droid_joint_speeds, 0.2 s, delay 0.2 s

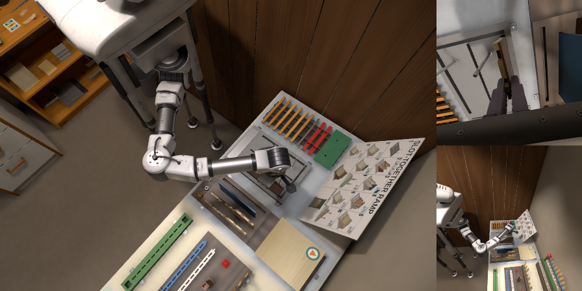R joints 51 94 -88 105 -84 92 -133, 725 11 115, -4 0 -100, 12 -99 0, 9. Torso joints 645. Base. Camera 871 -258 1106, -35 20 -91, 67 74 -9

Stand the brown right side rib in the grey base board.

[-0.04, -0.02, -0.03, -0.06, -0.03, -0.02, -0.03, 0.94, 0.000, 0.000, 0.000, 0.00]
